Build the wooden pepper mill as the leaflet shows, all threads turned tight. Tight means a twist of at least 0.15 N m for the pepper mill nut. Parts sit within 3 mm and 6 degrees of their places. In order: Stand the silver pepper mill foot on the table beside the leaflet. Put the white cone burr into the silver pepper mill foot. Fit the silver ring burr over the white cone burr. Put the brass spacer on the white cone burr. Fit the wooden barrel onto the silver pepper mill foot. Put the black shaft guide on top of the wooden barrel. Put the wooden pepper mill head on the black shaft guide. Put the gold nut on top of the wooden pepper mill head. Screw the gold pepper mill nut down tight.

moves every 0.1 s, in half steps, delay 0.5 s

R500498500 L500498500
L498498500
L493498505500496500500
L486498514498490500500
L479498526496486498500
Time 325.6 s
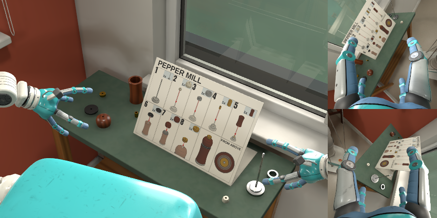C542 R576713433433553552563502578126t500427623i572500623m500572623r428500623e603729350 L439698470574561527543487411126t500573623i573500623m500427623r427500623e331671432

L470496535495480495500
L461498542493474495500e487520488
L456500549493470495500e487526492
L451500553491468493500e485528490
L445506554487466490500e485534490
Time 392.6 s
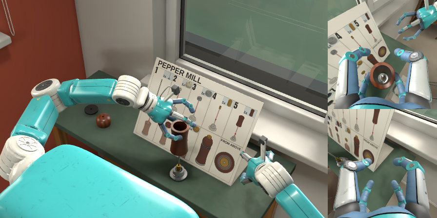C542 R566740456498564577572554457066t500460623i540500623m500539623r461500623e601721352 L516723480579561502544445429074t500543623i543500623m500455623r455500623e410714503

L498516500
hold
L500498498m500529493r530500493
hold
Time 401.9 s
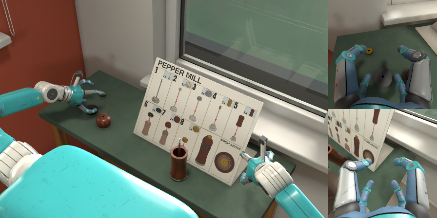C542 R566740456498564577572554457066t500460623i540500623m500539623r461500623e601721352 L431763565563556554576441472088t500551623i551500623m500449623r449500623e355715481

L500508500
L498508500
L498508498
L500508498
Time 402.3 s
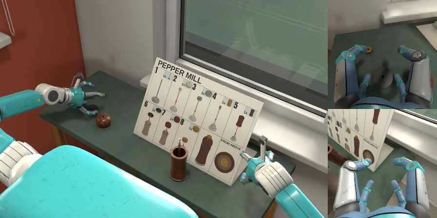C542 R566740456498564577572554457066t500460623i540500623m500539623r461500623e601721352 L431766565563556554576441472088t500551623i551500623m500449623r449500623e355717481

L500508500
L500508500
L498498498m500499500
hold
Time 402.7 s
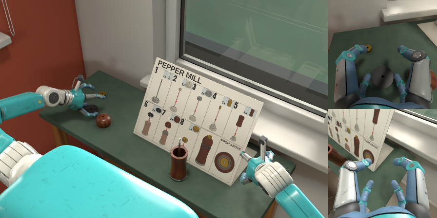C542 R566740456498564577572554457066t500460623i540500623m500539623r461500623e601721352 L431768565563556554576441472088t500551623i551500623m500449623r449500623e356718481

Lr498500500
hold
hold
Lm500498500r498500500
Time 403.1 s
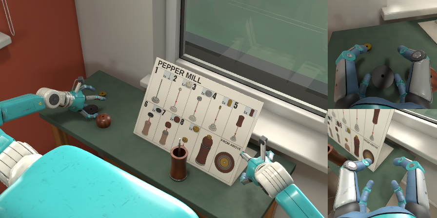C542 R566740455498564577572554457066t500460623i540500623m500539623r461500623e601721352 L432769565563556554576441472088t500551623i551500623m500450623r450500623e356719481

hold
L500496500r497500500
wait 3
Lt500495500i495500500m500504500r504500500
Lr505500500
Lm500504500
Lt500498500i495500500m500505500r505500500
Lt500498500m500505500r504500500
Lt500499500i498500500m500501500r502500500
Lt500496499i494500499m500506499r507500499
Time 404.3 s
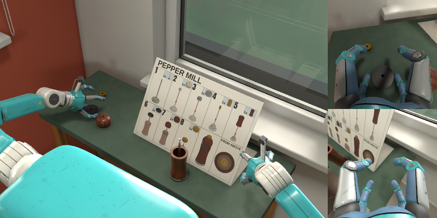C542 R566740456498564577572554457066t500460623i540500623m500539623r461500623e601721352 L431769565563556554576441472086t500549623i549500623m500450623r450500623e356719481

Lt500492499i488500498m500512498r513500498
Lt500489498i484500497m500518497r518500497
Lt500501501i504500501m500502501r501500501
Lt500505501m500501500
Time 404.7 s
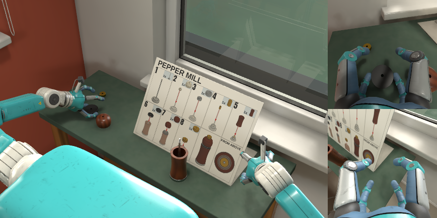C542 R566740456498564577572554457066t500460623i540500623m500539623r461500623e601721352 L432769565563556554576441472078t500545623i544500623m500454623r454500623e356719481

Lm500502500
Lr502500500
Lm500503500
Lr503500499
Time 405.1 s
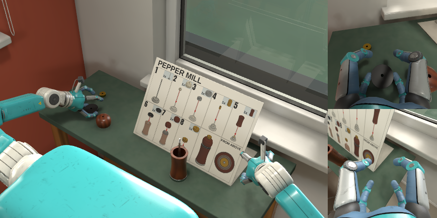C542 R566740456498564577572554457066t500460623i540500623m500539623r461500623e601721352 L432769565563556554576441472067t500537622i532500621m500456623r457500623e356719481

L500488500m500504500
L500472498r504500499
L505448493502504500500
L512424483500506500500m500505500r504500500
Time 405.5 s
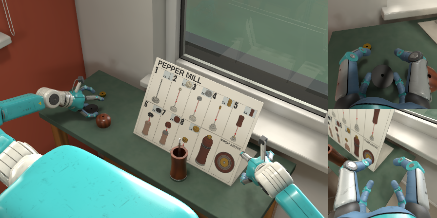C542 R566740456498564577572554457066t500460623i540500623m500539623r461500623e601721352 L432769565563556554576441472074t500543623i543500623m500455623r455500624e356719481

L526414467500508500500r504500500
L544420451500512502500r505500500
L558430438500514502500
L564440433498514502500m500505500
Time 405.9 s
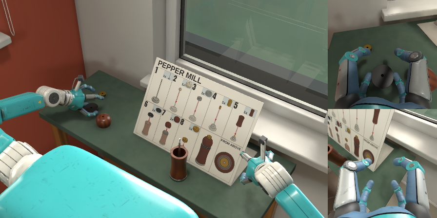C542 R566740456498564577572554457066t500460623i540500623m500539623r461500623e601721352 L432765565563556554576442471074t500543623i543500623m500455623r455500623e355715481

L571448432498514502500r506500500
L573450432500514500500m500506499
L573452432500516500500
L575452432500516500500
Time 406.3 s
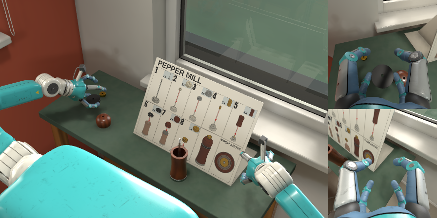C542 R566740456498564577572554457066t500460623i540500623m500539623r461500623e601721352 L439749557567557549574442466074t500543623i543500623m500456623r455500623e353704481

L577454433500514502500m500506499r507500499
L577454433500516502500
L577456433500516500500
L577460433498516500500
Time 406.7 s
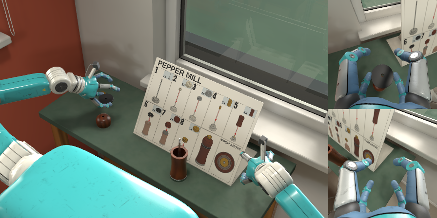C542 R566740456498564577572554457066t500460623i540500623m500539623r461500623e601721352 L455738542571557541571443458074t500543623i543500623m500456623r456500623e356701483

L579464431498516502500m500507499
L579466431500516502500r507500500
L581470431500516500500
L581474431500516500500m500507500
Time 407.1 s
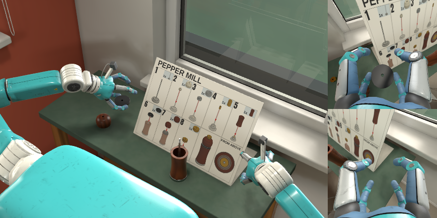C542 R566740456498564577572554457066t500460623i540500623m500539623r461500623e601721352 L472728527574558533566444450074t500543623i543500623m500456623r456500623e365705490

L581480429500518500500m500507500r508500499
L581484427500518502500m500508500e590500523
L581490429500516502500
L581498429500516500500r508500499
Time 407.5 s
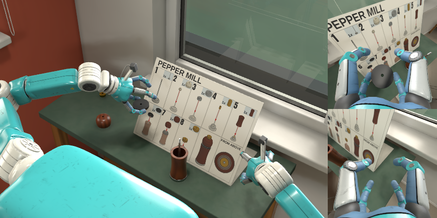C542 R566740456498564577572554457066t500460623i540500623m500539623r461500623e601721352 L489721512577559523560444443074t500543623i543500623m500456623r456500623e381708499

L572506436498516500500
L559512445500514500500
L543516459500512500500m500509499
L527516473500508500500
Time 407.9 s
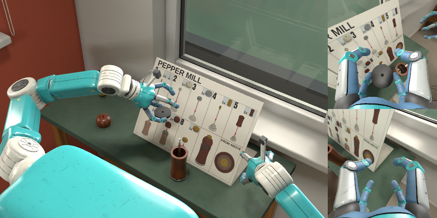C542 R566740456498564577572554457066t500460623i540500623m500539623r461500623e601721353 L508718496579560513553444436074t500543623i543500623m500456623r456500623e402709504

L514512488500504500500
hold
hold
Lm500510499
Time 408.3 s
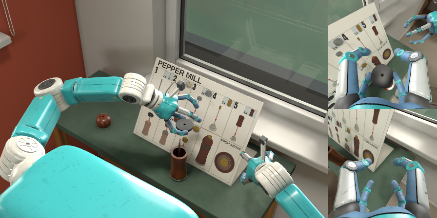C542 R566740456498564577572554457066t500460623i540500623m500539623r461500623e601721353 L523720483579561504546444431074t500543623i543500623m500456623r456500623e417712503

Lr509500499
L496498498
L492498497
L488498499
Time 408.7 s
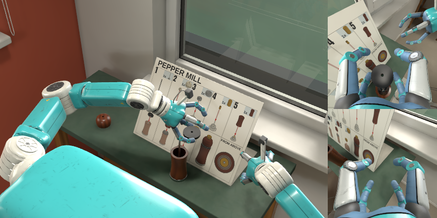C542 R566740456498564577572554457066t500460623i540500623m500539623r461500623e601721353 L526722481579561501544444430074t500543623i543500623m500456623r456500623e419713503

L488498499
L488498497m500510498
L488498497
L488498499m500511498
L486498498
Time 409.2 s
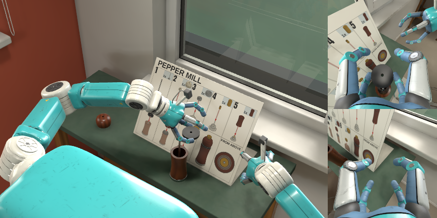C542 R566740456498564577572554457066t500460623i540500623m500539623r461500623e601721353 L524723481579561501544444430074t500543623i543500623m500456623r456500623e418713503

L488500499
L488500499m500510499
L488498497
L488498497r510500499
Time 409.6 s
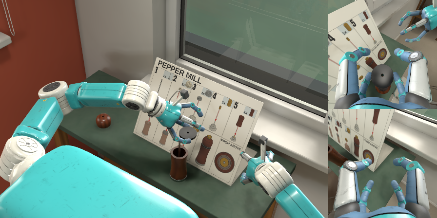C542 R566740456498564577572554457066t500460623i540500623m500539623r461500623e601721353 L522723481579561501544444430073t500543623i543500623m500457623r456500623e415713503

L488498499
L488498499
L488500497
L490504497
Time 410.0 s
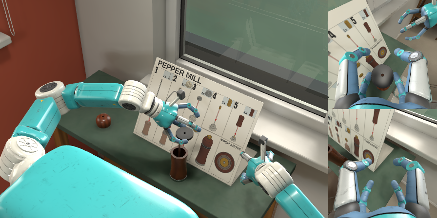C542 R566740456498564577572554457066t500460623i540500623m500539623r461500623e601721353 L519723480579561501544444430073t500543623i543500623m500457623r456500623e413714503

L492506499r511500498
L496506500
L498508498
L500508498m500511499
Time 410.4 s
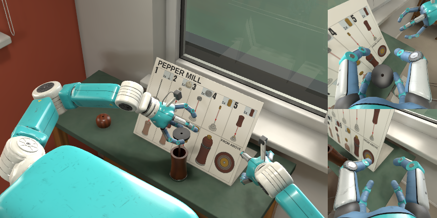C542 R566740456498564577572554457066t500460623i540500623m500539623r461500623e601721353 L517724480579561501544444430073t500543623i543500623m500457623r456500623e411714503

L500508498
L498510498
L498510498
L498508498
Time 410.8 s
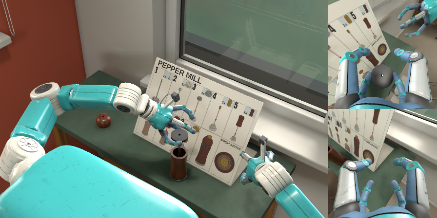C542 R566740456498564577572554457066t500460623i540500623m500539623r461500623e601721353 L516726480579561501544444430073t500543623i543500623m500456623r457500623e409715503

L498508498r511500499
L498508498
L500508500m500512499
L500510500
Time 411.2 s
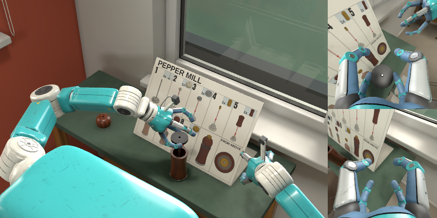C542 R566740456498564577572554457066t500460623i540500623m500539623r461500623e601721353 L516728480579561501544444430073t500543623i543500623m500456623r457500623e409717503

L498510500
L498508498m500512499
L498508498r511500499
L498508498
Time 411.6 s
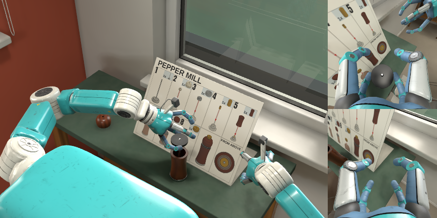C542 R566740456498564577572554457066t500460623i540500623m500539623r461500623e601721353 L516731480579561501544444430073t500543623i543500623m500456623r457500623e409718502

L498508500
L498508500
L500508498
L500508498
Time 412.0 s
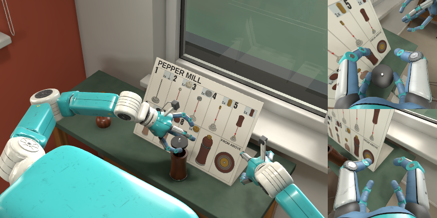C542 R566740456498564577572554457066t500460623i540500623m500539623r461500623e601721353 L516733480579561501544444430073t500543623i543500623m500456623r456500623e408720502

L498508500
L498508500r512500499
L498508498
L498508498
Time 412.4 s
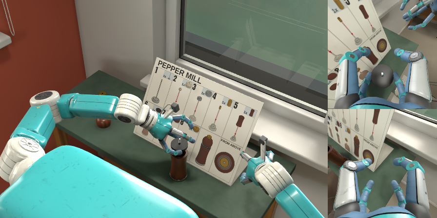C542 R566740456498564577572554457066t500460623i540500623m500539623r461500623e601721353 L516736480579561501544444430073t500543623i543500623m500457623r456500623e408722501

L498508498
L500508498
L500510498
L498510500m500512498
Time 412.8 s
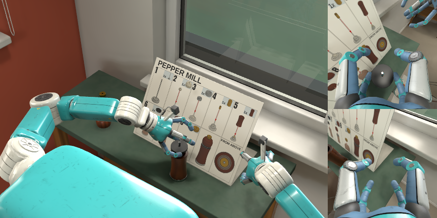C542 R566740456498564577572554457066t500460623i540500623m500539623r461500623e601721353 L516738480579561501544444430073t500543623i543500623m500457623r456500623e407723501

L498508500
L498508500r512500498
L498508498r513500498
L498508498
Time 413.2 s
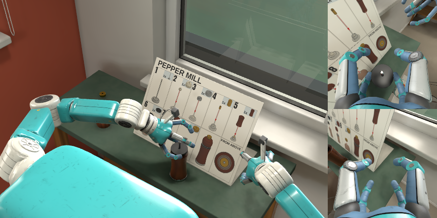C542 R566740456498564577572554457066t500460623i540500623m500539623r461500623e601721353 L516741480579561501544444430073t500543623i543500623m500457623r456500623e407725500

L500512500
L500498500
hold
L500498500r511500499
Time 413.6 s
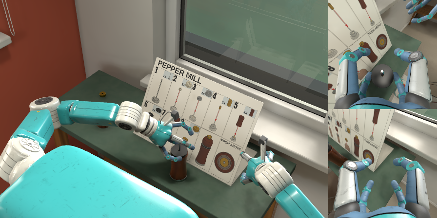C542 R566740456498564577572554457066t500460623i540500623m500539623r461500623e601721353 L516743480580561501544444430073t500543623i543500623m500456623r457500623e406726500

hold
Lm500513498
hold
L498498498500506500500
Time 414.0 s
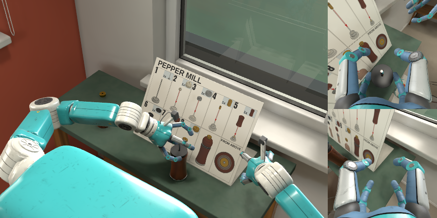C542 R566740456498564577572554457066t500460623i540500623m500539623r461500623e601721353 L516743480579561501544444430073t500543623i543500623m500456623r457500623e407726500

L498500496500518500500
L498500498500520500500
L498502500500498500500
L500502500500478500500
L500504502500468500500
